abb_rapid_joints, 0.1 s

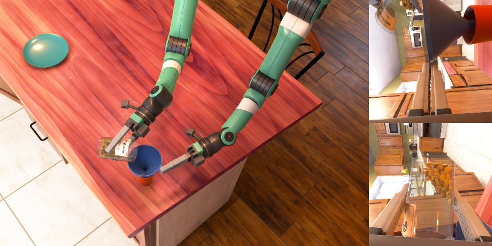R joints -15 26 75 -47 -33 -39, 622 -139 213, 97 -17 -20, -19 10 -98, 68. L joints -9 22 58 115 -24 -27, 570 17 159, 86 -51 0, 0 0 -100, 1. Torso joints 421. Base. Camera 1049 264 1355, -48 -19 -86, -47 88 6
T_ROB_R: MoveAbsJ [-14.5,26.2,75.0,-47.4,-33.2,-38.9], vmax, fine, tool0;
T_ROB_R: g_MoveTo 67.9;
T_ROB_L: MoveAbsJ [-9.0,21.5,57.6,114.7,-24.3,-26.8], vmax, fine, tool0;
T_ROB_L: g_MoveTo 1.3;
Set_torso [420.5];
Set_base [0.0,0.0,0.0];

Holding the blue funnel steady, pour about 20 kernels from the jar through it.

T_ROB_R: MoveAbsJ [-16.5,26.0,71.9,-62.3,-31.4,-32.8], vmax, fine, tool0;
T_ROB_R: g_MoveTo 58.1;
T_ROB_L: MoveAbsJ [-9.0,21.6,57.5,114.9,-24.3,-26.9], vmax, fine, tool0;
T_ROB_L: g_MoveTo 0.0;
Set_base [0.0,0.2,0.0];
